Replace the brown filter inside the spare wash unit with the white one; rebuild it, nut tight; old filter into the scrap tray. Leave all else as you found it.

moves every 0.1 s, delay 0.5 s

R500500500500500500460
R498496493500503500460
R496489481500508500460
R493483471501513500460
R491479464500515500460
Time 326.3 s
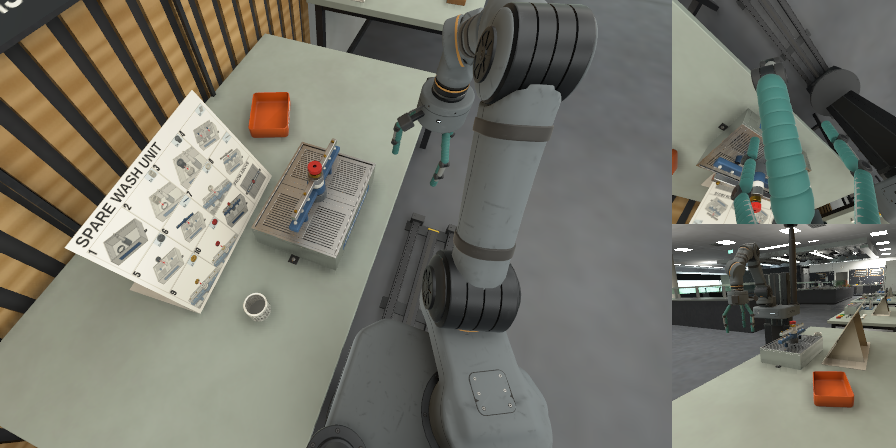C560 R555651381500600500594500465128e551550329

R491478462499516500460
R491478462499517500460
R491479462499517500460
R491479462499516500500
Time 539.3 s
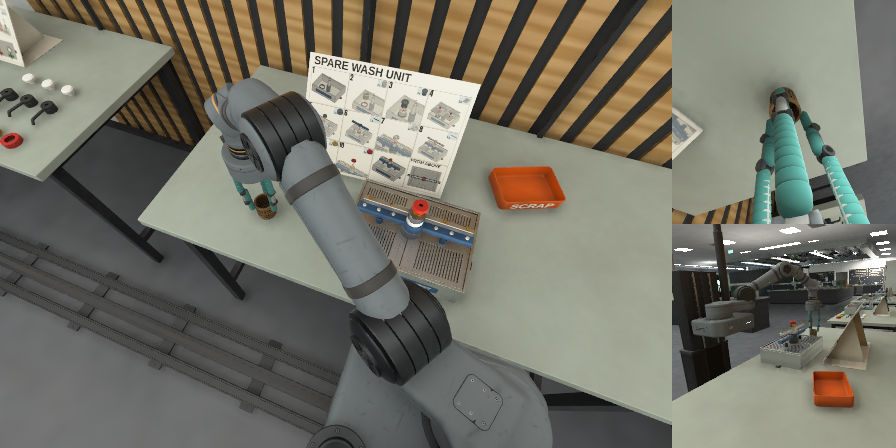C560 R455675368500600500494500400050e485574325

R524451495
R532456495
R538460495
R542464494
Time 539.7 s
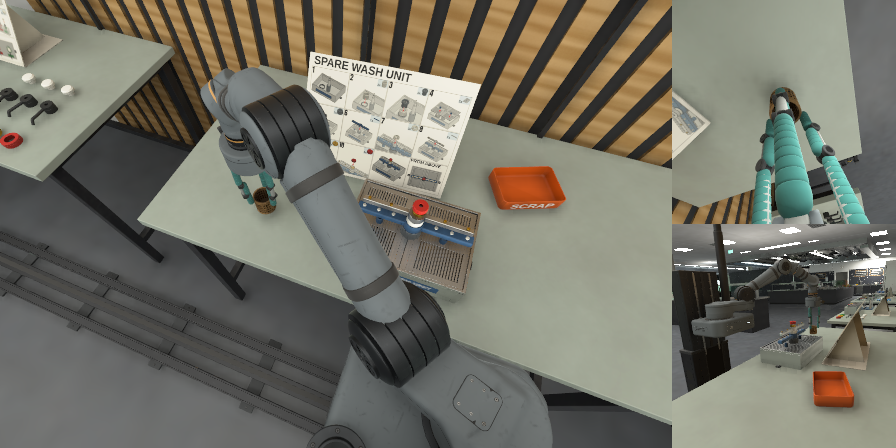C560 R457660367499600501494501400050e488568322

R545468493
R548472492
R550475493
R551478493
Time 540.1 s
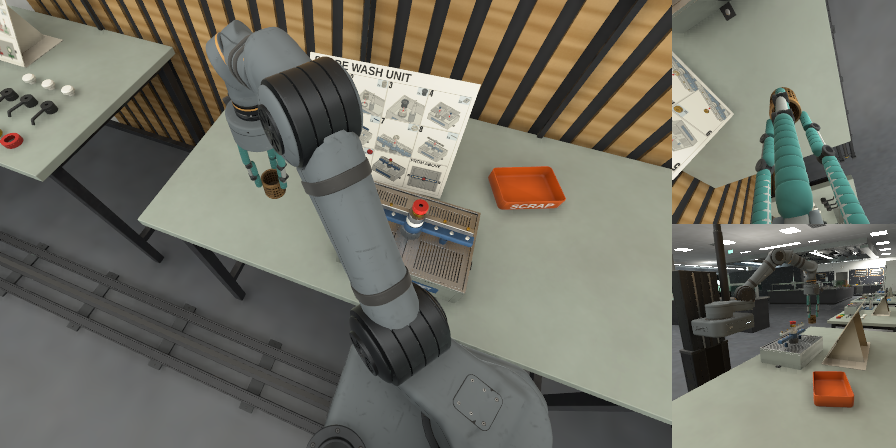C560 R471642365499600501494501400050e498554315

R552481493
R553484492
R554487493
R555489493
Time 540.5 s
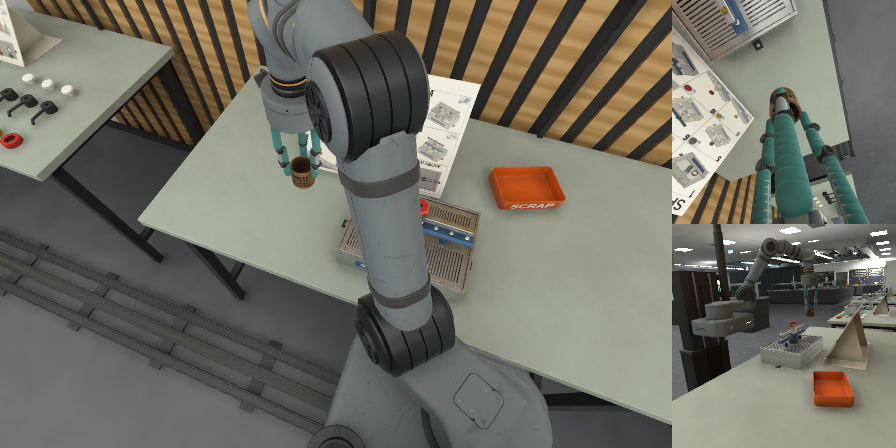C560 R489631363499600501494501400050e512545308

R556491493
R555493494
R555495494
R556498495
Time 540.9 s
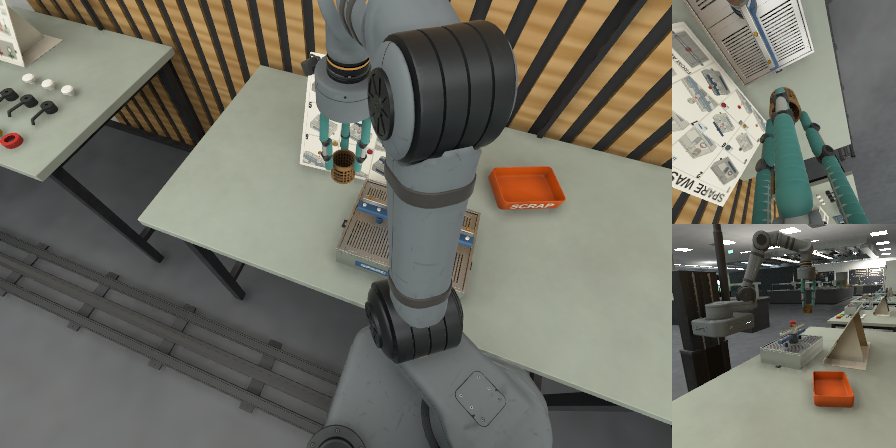C560 R514623359499600501494501400050e524540302

R556500496
R555502497
R554504497
R554506499
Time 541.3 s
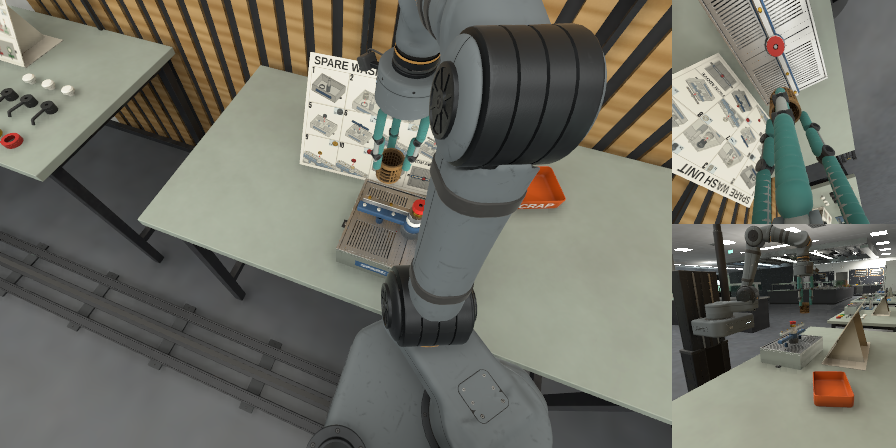C560 R538620356499600501494501400050e535537298

R555509501
R554511504500500499500
R553512506
R552513509
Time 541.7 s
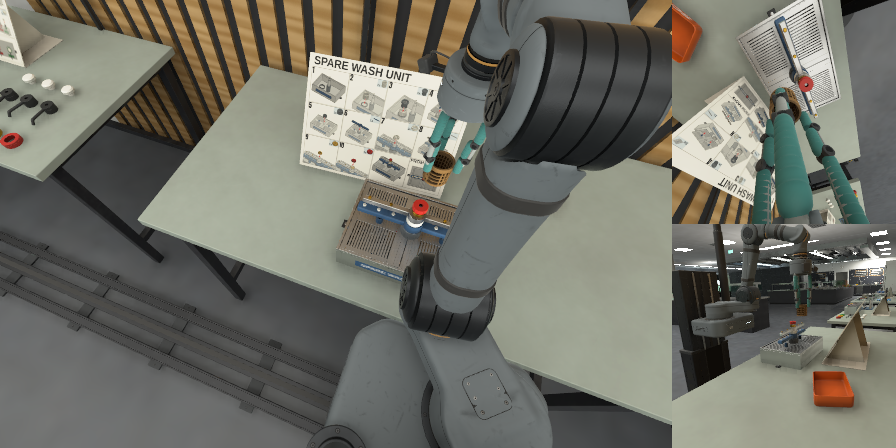C560 R562621355499600500494500400050e545537299

R550516512
R549518516
R548519520
R546520522
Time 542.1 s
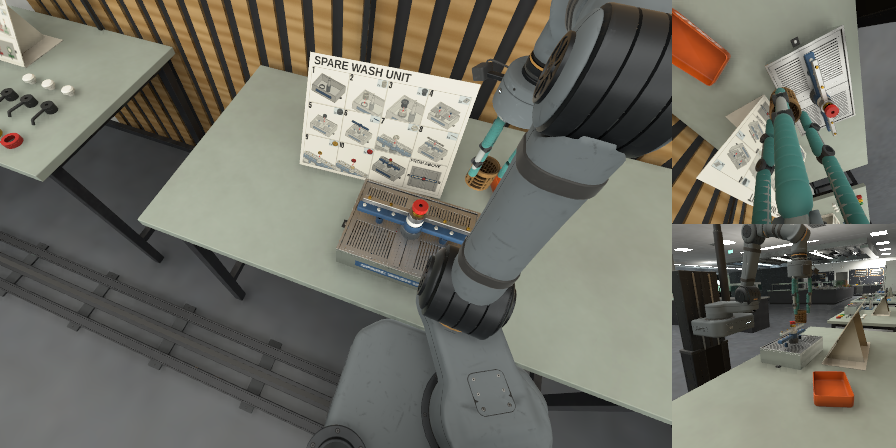C560 R583625357499600500494500400050e558539305

R544522524
R541525525
R539528527
R535531528
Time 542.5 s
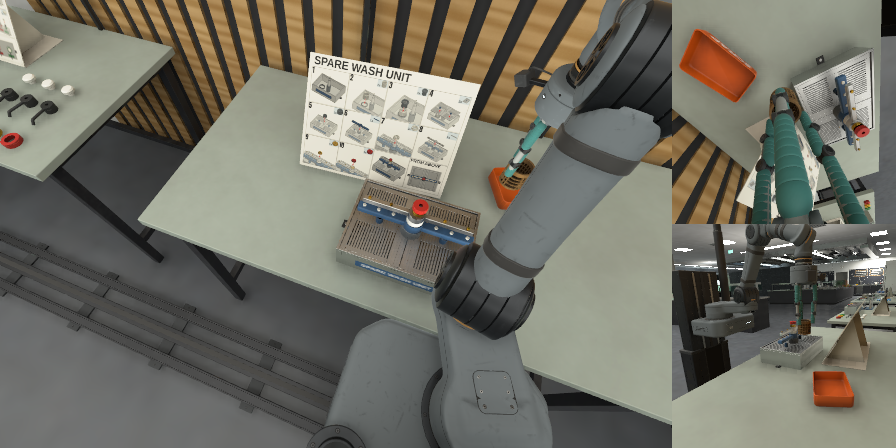C560 R605633363499600499494499400050e573545316

R531534528
R524533524
R515527518
R507517512
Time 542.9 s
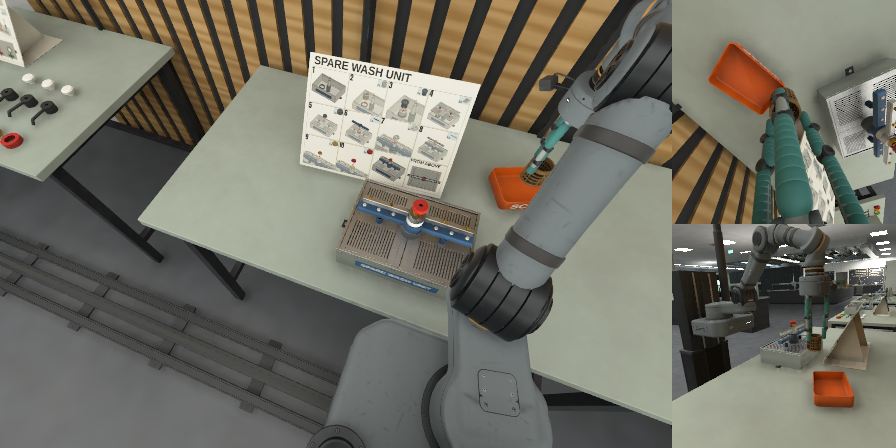C560 R623644374499600499494499400050e590557328

R501507506
hold
R499499501
hold
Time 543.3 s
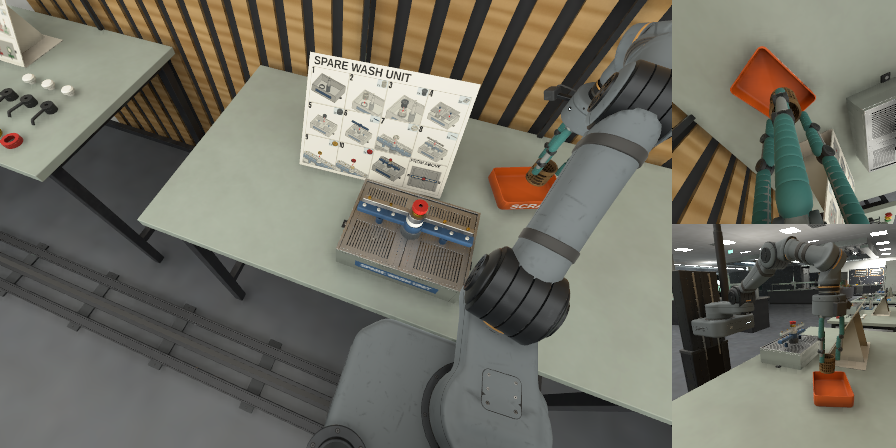C560 R634658383499600499494499400050e600573336

hold
R500512500
R500524500
R500530501
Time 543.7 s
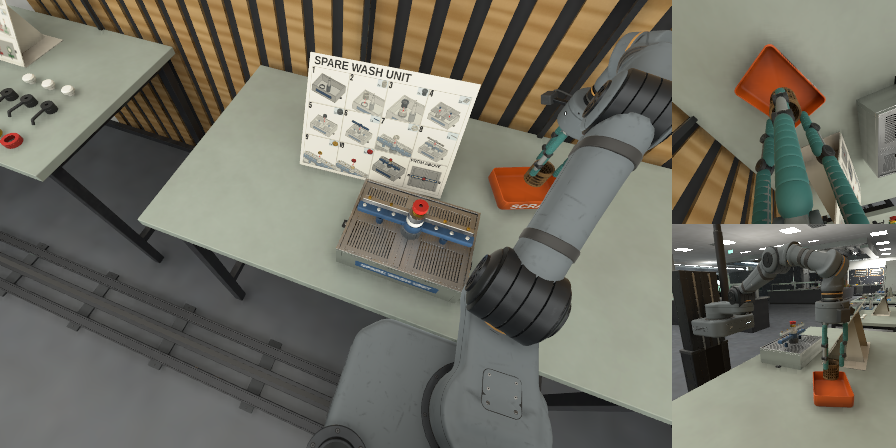C560 R634660385500600500494500400050e601574337

R500528501
R500520500
R500512500
R500505500
hold
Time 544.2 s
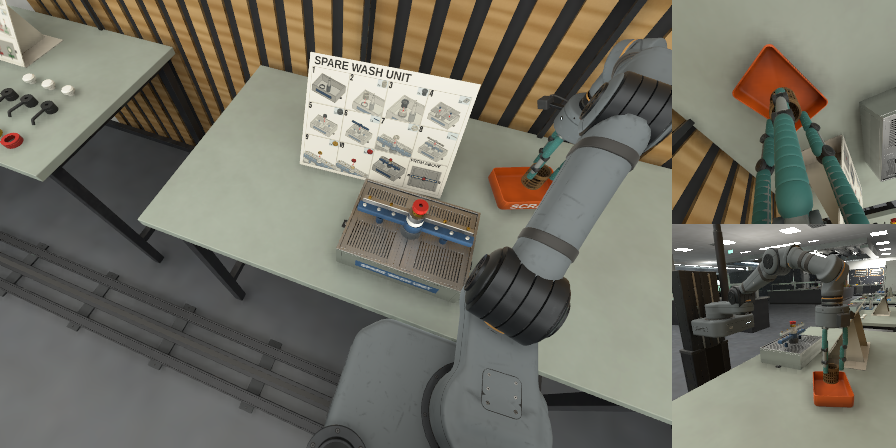C560 R634668385500600500494500400050e601578339

R500501500
hold
R500501500500500500518
hold
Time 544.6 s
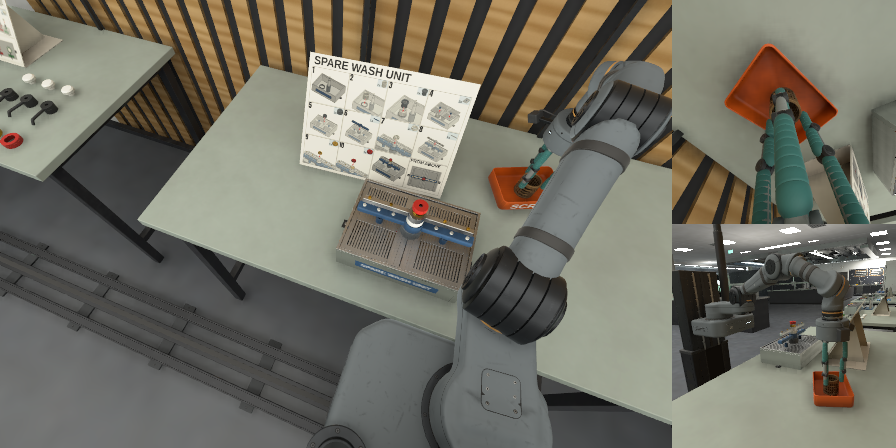C560 R634674385500600500494500400050e602581340

hold
R500499500
hold
hold
R500498500
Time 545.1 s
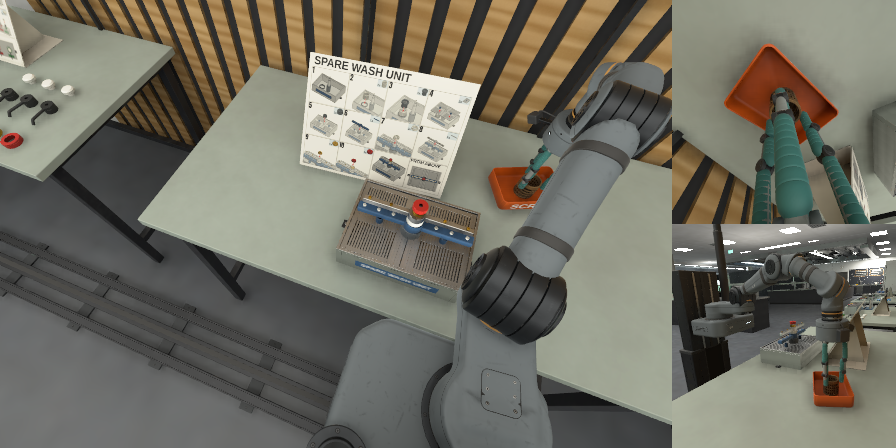C560 R634675385500600500494500400058e602581339

R500485499
R499469497
R495459490
R490456483e485469485
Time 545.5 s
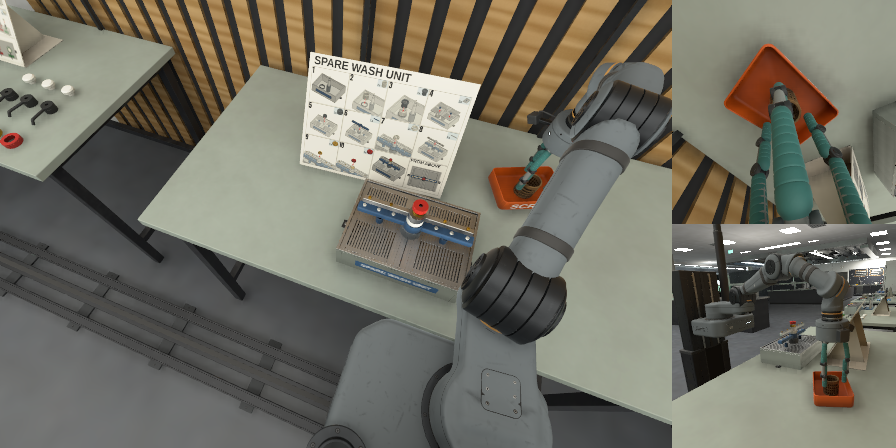C560 R634674385500600500494500400068e602581339

R485458476
R482464472
R485473474
R489483480
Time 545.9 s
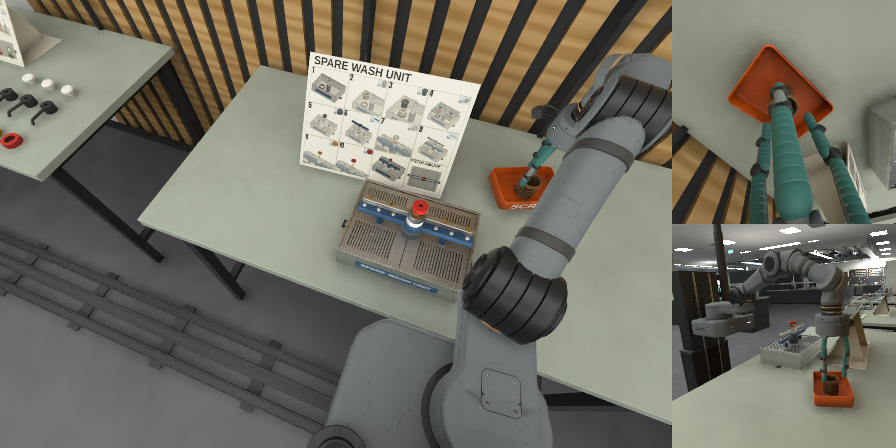C560 R634663383500600501494501400068e600573336

R494493489
hold
hold
R500500500
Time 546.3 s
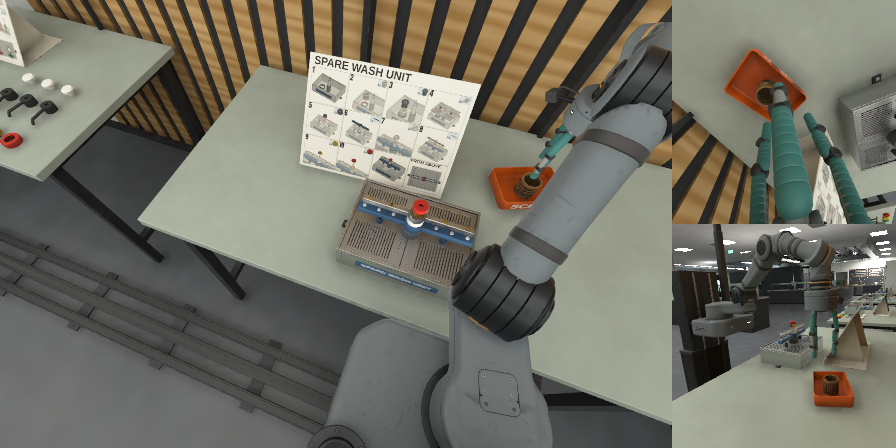C560 R628648374500600502494502400068e591558327

hold
hold
hold
hold
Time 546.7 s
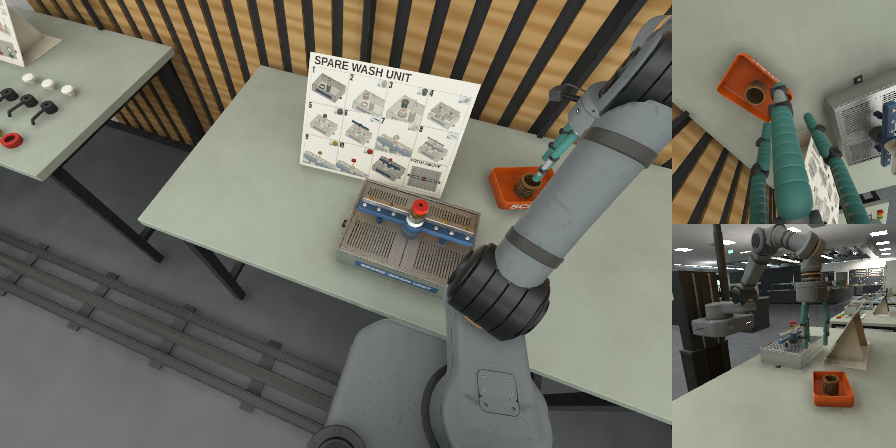C560 R626645369500600501494501400068e589556325

hold
hold
hold
hold
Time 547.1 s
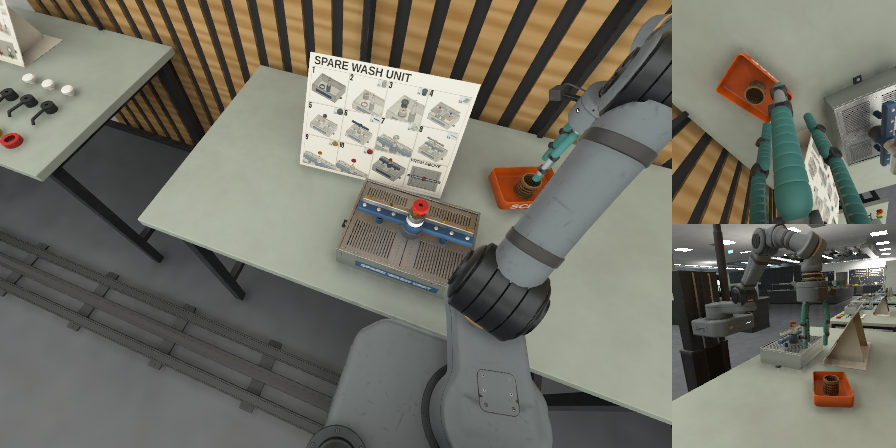C560 R626645369500600500494500400068e589556325

hold
hold
hold
hold
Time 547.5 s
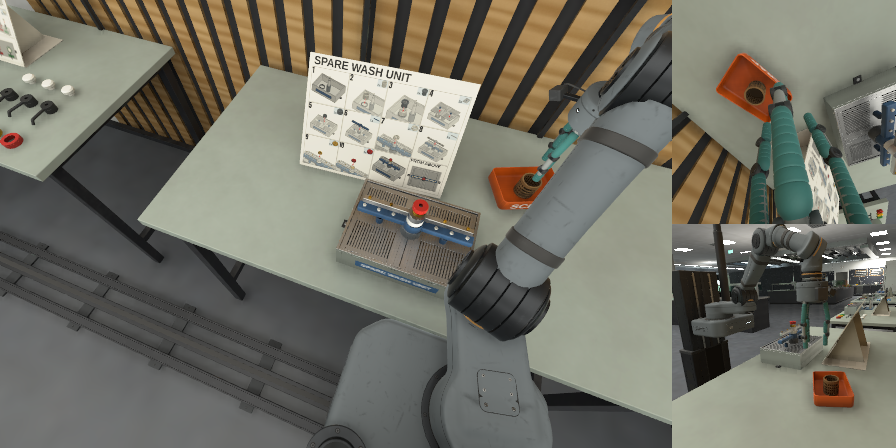C560 R626645369500600500494500400068e589556325

hold
hold
hold
hold
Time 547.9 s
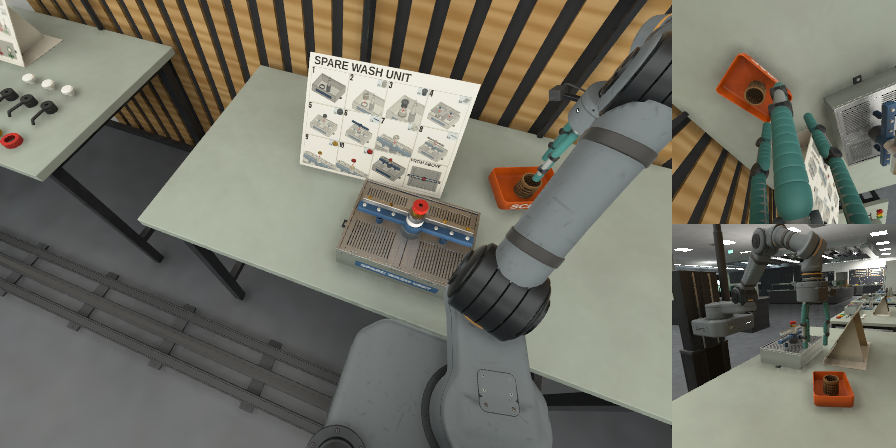C560 R626645369500600500494500400068e589556325

done
